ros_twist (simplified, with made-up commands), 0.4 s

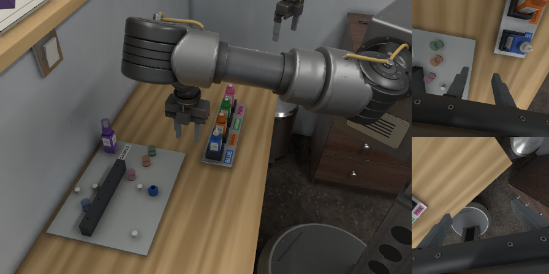R 541 -265 204, 0 0 -100, 0 -100 0, 110. L 458 326 129, 0 0 -100, -89 -45 0, 43. Base. Camera -69 847 815, 48 -55 -68, -73 -68 3

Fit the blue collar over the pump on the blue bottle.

right_twist: {linear: {x: 0.000, y: 0.000, z: 0.000}, angular: {x: 0.00, y: 0.00, z: 0.00}}
right_gripper: {position: 0.110}
left_twist: {linear: {x: -0.007, y: 0.158, z: -0.047}, angular: {x: -0.01, y: 0.00, z: 1.27}}
left_gripper: {position: 0.043}
cmd_vel: {linear: {x: 0.000, y: 0.000}, angular: {z: 0.000}}
